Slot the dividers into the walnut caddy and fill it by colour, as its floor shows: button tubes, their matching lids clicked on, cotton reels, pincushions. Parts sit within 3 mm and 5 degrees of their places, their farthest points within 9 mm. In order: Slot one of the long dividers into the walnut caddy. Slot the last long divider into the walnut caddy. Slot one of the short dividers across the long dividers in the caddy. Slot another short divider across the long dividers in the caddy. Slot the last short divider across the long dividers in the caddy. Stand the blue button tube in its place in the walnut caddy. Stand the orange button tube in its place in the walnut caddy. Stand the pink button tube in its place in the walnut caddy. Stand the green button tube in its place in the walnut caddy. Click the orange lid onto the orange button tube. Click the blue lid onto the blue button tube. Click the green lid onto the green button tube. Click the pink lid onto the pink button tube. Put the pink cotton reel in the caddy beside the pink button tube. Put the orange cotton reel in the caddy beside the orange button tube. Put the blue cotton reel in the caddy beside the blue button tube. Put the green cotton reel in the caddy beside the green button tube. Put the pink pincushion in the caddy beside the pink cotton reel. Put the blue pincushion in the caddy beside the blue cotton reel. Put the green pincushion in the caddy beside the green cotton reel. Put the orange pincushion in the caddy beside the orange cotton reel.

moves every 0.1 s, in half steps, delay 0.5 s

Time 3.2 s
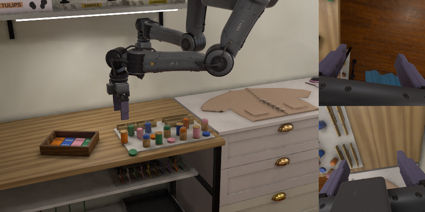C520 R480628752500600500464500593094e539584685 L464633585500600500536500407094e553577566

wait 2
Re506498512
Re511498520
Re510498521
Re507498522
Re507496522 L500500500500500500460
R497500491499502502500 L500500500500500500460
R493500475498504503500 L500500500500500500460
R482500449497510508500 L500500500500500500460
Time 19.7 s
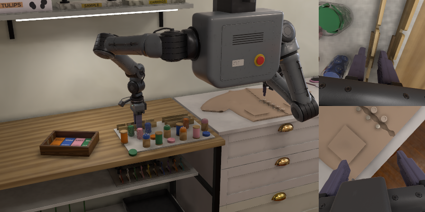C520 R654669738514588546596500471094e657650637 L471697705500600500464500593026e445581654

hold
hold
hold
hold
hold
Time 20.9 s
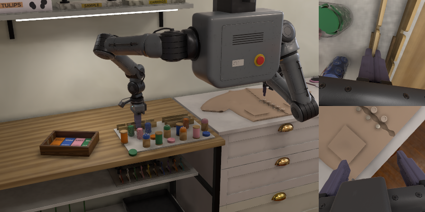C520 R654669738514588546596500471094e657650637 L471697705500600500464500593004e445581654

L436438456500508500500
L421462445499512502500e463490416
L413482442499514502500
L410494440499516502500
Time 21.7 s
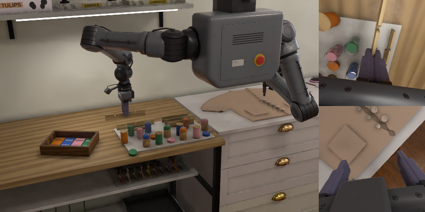C520 R654669738514588546596500471094e657650637 L454676694499600500471500596004e435569636

L409498442501520503500e497504442
L410500440501518503500e500510444
L410500440501518503500
L410498440499518502500
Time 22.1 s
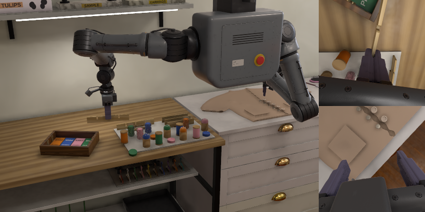C520 R654669738514588546596500471094e657650637 L434676681498600500485500599004e430570619

L412500444499516502500
L422508451501512503500
L439518458501508503500
L464526475
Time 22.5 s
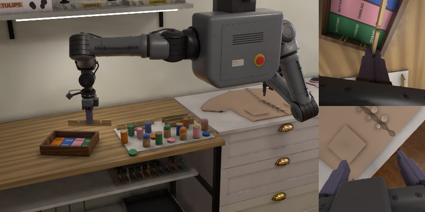C520 R654669738514588546596500471094e657650637 L413676668497600500499500600004e429572606

L487528491
L497518501
hold
hold
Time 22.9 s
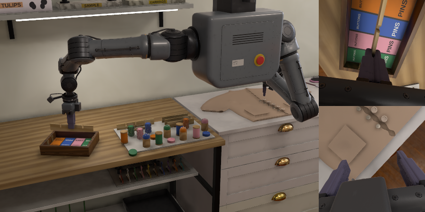C520 R654669738514588546596500471094e657650637 L395677657496600501510500600004e429573599

hold
hold
hold
hold
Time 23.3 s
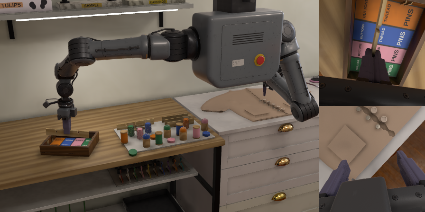C520 R654668738514588546596500471094e657650637 L392682655495600500511500599004e429575600

hold
L499500502
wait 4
L500502500
L501506498
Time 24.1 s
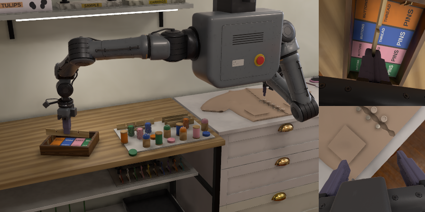C520 R654669738514588546596500471094e657650637 L392682655495600500511500599004e429575600

L499510497
L498512499
L498512499
L498510499
L499510497
L501510498
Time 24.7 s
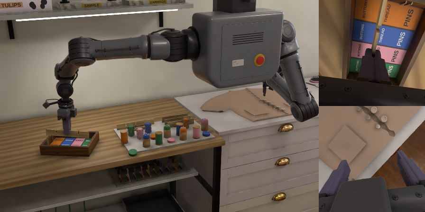C520 R654669738514588546596500471094e657650637 L392682655495600500511500599004e429575601

L502510501
L502510501
L504510501
L506508499
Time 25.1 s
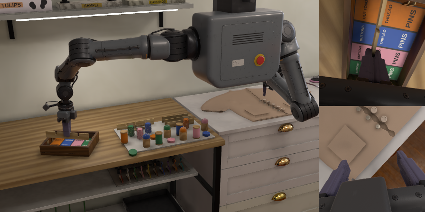C520 R654669738514588546596500471094e657650637 L391685654495600500511500599004e429576602

L506510499
L503512499
L500512500499500497500
L500514500499500494500
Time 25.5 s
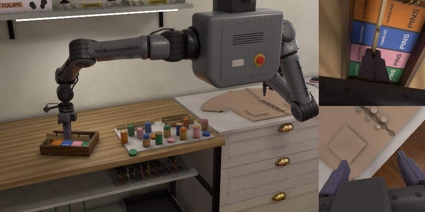C520 R654669738514588546596500471094e657650637 L392687654495600500511500599004e429576602

L500514500499500494500
L500516500
L500516500501500498500
L500516500
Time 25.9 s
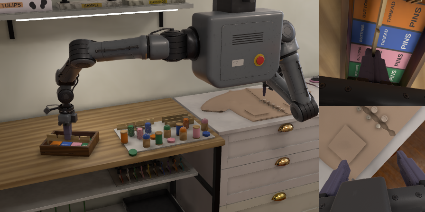C520 R654669738514588546596500471094e657650637 L392689654496600500511500599004e429577603

L500514500
L501514498
L500514500
L500516500
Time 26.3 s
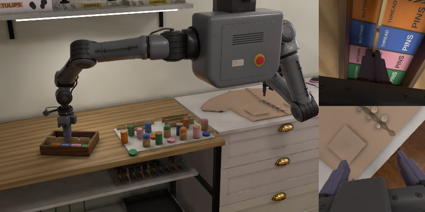C520 R654669738514588546596500471094e657650637 L392691654499600500511500599004e429578606

L500514500
L500512500
hold
hold
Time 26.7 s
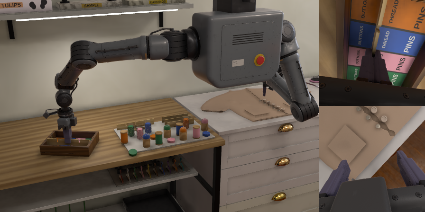C520 R654669738514588546596500471094e657650637 L392694654499600500511500599004e430579607

hold
hold
hold
L500500500
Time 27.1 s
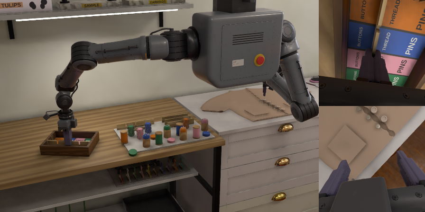C520 R654669738514588546596500471094e657650637 L392696654499600500511500599004e430580608

hold
hold
hold
L500500500500500500514
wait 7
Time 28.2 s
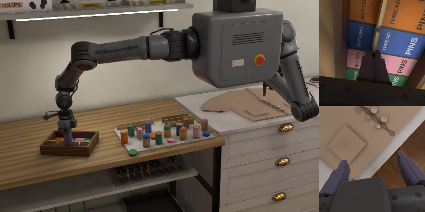C520 R654669738514588546596500471094e657650637 L392696654500600500511500599006e430580608

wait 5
L499500497
hold
L500500500
hold
hold
L500490500
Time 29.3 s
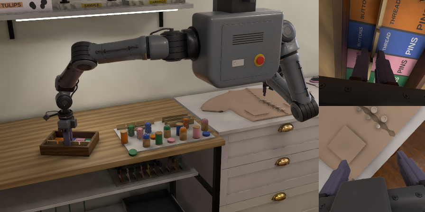C520 R654669738514588546596500471094e657650637 L392696654500600500511500599018e430580608

L502478501500500500508
L512460511
L527444524500498500500
L549452541498494499500
L569476558498490499500
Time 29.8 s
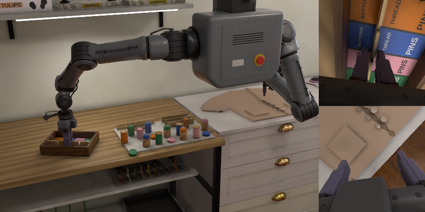C520 R654669738514588546596500471094e657650637 L392696654500600500511500599018e430580608

L581490569500488500500
L583496570500486500500
L584496568500484500500e501496544
L583496570500484500500
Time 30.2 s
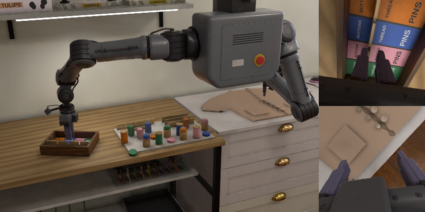C520 R654669738514588546596500471094e657650637 L395687656500600500510500600021e429577604

L583494570500484500500
L584496568499484497500
L581496569501482498500
L581496569500482500500
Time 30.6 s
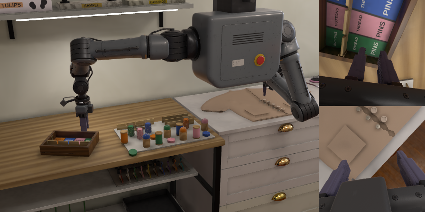C520 R654669738514588546596500470094e657650637 L412684670499600500501500600026e429577609

L581496569500482500500e520502577
L583496570500484500500
L583496570500484500500
L580496567501486498500
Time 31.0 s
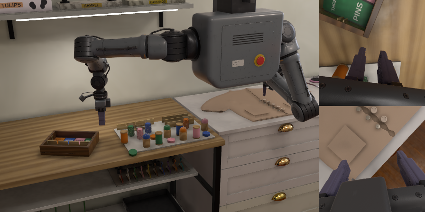C520 R654669738514588546596500470094e658650637 L431682685500600500489500599026e431577621

L571506559501488498500
L559520548500490500500
L537528531500494500500
L515530513500496500500
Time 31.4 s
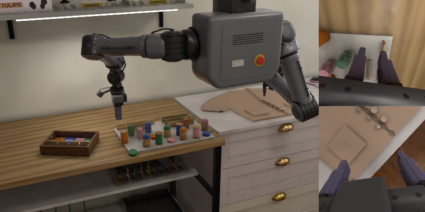C520 R654669738514588546596500470094e658650637 L449682700499600500475500597026e435578637

L502520501
hold
hold
hold
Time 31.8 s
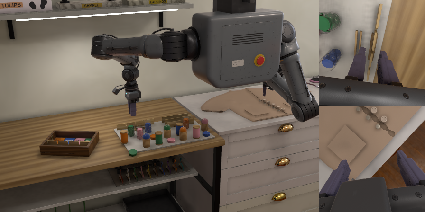C520 R654669738514588546596500470094e658650637 L465683713500600500466500594026e443582651

hold
L498512499
L498524499
L498534499
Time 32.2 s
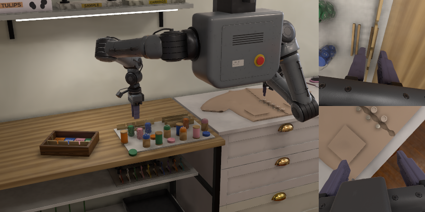C520 R654669738514588546596500471094e657650637 L467688714500600500464500593026e445584654

L498540499
L500534500e508512506
L503524499e507506507
L500512500
hold
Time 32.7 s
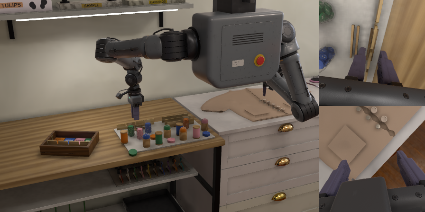C520 R654669738514588546596500470094e657650637 L467690714500600500464500593026e445586654

hold
L499498502501500498474
hold
L500500500
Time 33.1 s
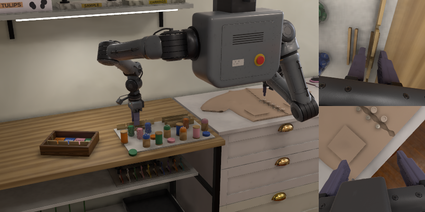C520 R654668738514588546596500471094e657650637 L467697714500600500464500593026e447589655

hold
hold
hold
hold
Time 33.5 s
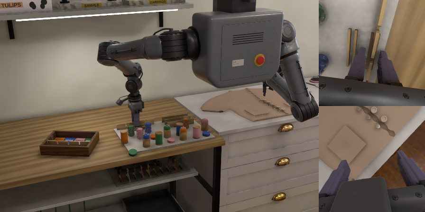C520 R654669738514588546596500471094e657650637 L467698714500600500464500593026e447589655

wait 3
L500488500
L498470499
L489446495
L479428485
L458426473499502502500
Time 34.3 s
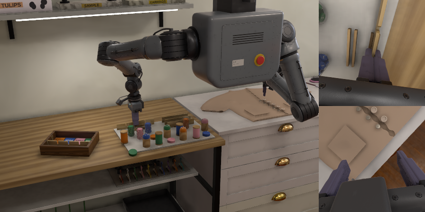C520 R654669738514588546596500471094e657650637 L467698714500600500464500593004e447589655

L440438461497506501500
L428460450497512501500
L418478446499516502500e471474436
L413492442499518502500
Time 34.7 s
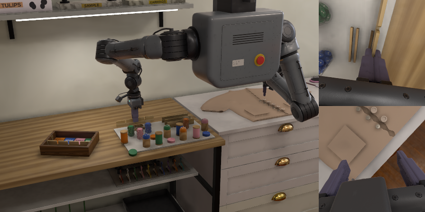C520 R654669738514588546596500471094e657650637 L466691714501600501464500593004e445586653

L413498442499518502500
L413500442501518503500
L412500444501520503500
L412500444501520503500
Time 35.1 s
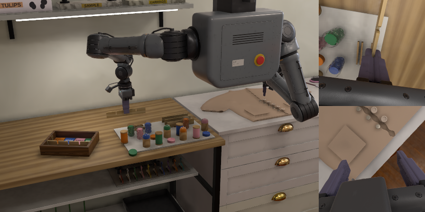C520 R654669738514588546596500471094e657650637 L454678706500600500469500595004e437578642

L412498444501520503500
L413498442499520502500e492492458
L413500442499520502500e495492465
L414500445501518503500e497496466
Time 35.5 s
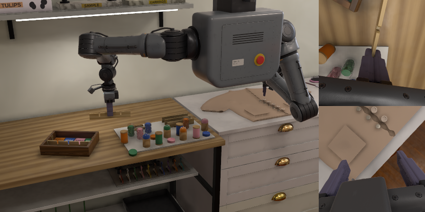C520 R654669738514588546596500471094e656650637 L434676694499600500482500598004e432575628

L417502445501514503500e498498472
L430518454501510503500
L448534466501508503500
L472536481
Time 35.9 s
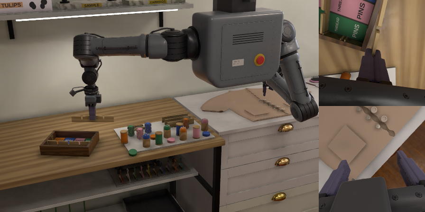C520 R654669738514588546596500471094e657650637 L415676681497600500498500600004e430574617

L490528493
L498516499
L499506502
hold
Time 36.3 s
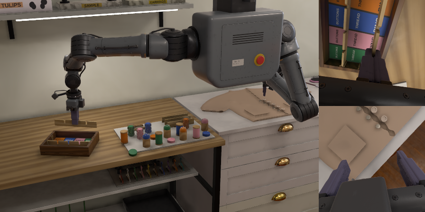C520 R654669738514588546596500471094e656650637 L397678670496600501509500600004e429574611

hold
hold
L500502500
L500506500498500499500
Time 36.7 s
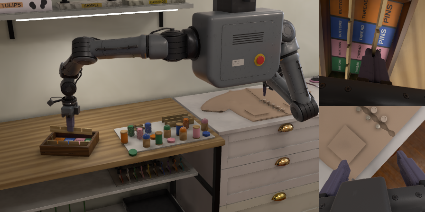C520 R654669738514588546596500471094e657650637 L393684667495600501511500599004e430577613

L500508500
L500510500
L500510500
L503510499
L506510499
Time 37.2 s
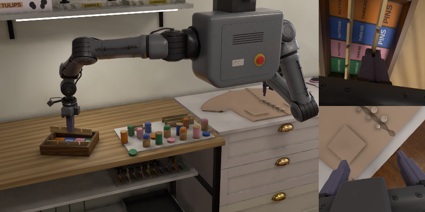C520 R654669738514588546596500471094e657650637 L393685667495600501511500599004e430577613

L506510499
L503508499
L503512499
L502514501501500498500
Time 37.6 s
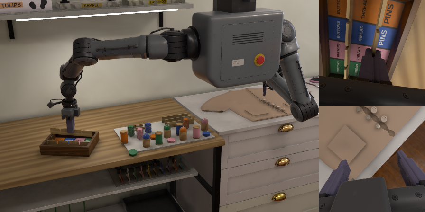C520 R654669738514588546596500471094e657650637 L393687667496600500511500599004e430578614

L500514500501500496500
L502514501499500494500
L502516501499500494500
L500516500
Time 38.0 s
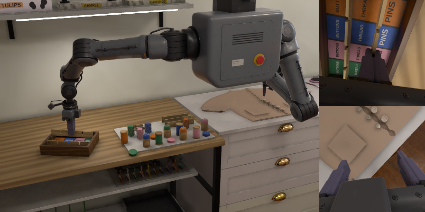C520 R654669738514588546596500471094e657650637 L394688667497600500511500599004e430578615

L500516500
L502516501
L502516501
L502516501
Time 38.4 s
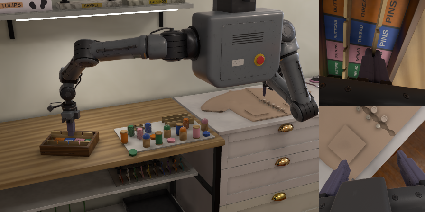C520 R654669738514588546596500471094e656650637 L393690667500600500511500599004e430580617

L502516501
L500516500
L500516500
L502512501
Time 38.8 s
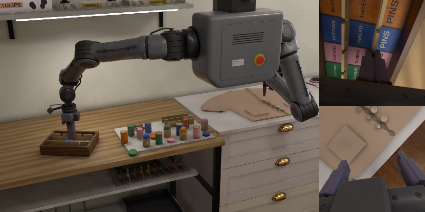C520 R654669738514588546596500471094e657650637 L393693667500600500511500599004e431581618

hold
hold
hold
hold
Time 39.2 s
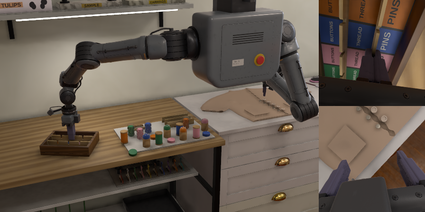C520 R654669738514588546596500471094e657650637 L393695667500600500511500599004e431583619

hold
L500500500500500500500
hold
hold
hold
L502500501500500500514
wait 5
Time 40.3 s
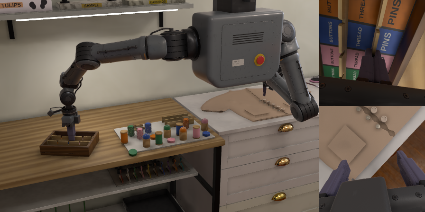C520 R654669738514588546596500471094e657650637 L393696667500600500511500599004e431583620

hold
hold
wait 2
L500488500
L500472500
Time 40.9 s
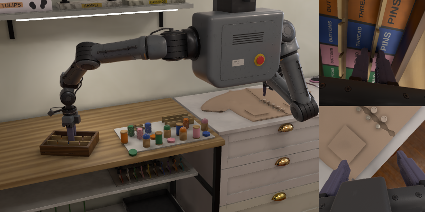C520 R654669738514588546596500471094e657650637 L394696667500600500511500599018e431583620

L505448503
L516430509501498498508
L543440525
L570464539498496499500
L588486549498492499500
L594496553500492500500
